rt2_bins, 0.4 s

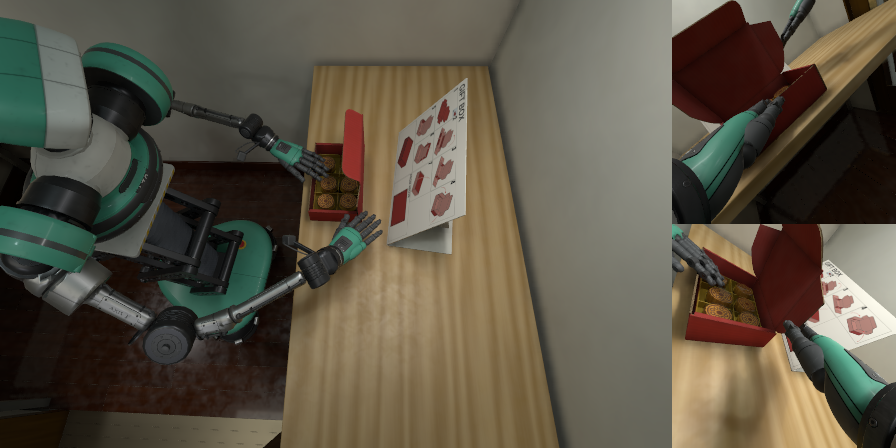R 610 0 861, 11 18 -98, 47 86 21, 28, tips 56 104 74, 26 144 97, 4 150 107, -18 145 98, -40 123 85. L 410 239 781, 33 -18 -93, -90 24 -37, 29, tips 55 -104 75, 27 -143 97, 4 -153 102, -17 -145 97, -40 -124 84. Base. Camera 658 -323 1758, -10 39 -92, 98 17 -3

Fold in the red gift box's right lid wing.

0 97 136 124 128 128 92 181 128 128 128 128 128 128 128 128 128 128 128 128 128 128 128 128 127 128 128 128 128 177 128 128 128 128 128 128 129 128 128 128 128 128 128 129 129 128 128 128
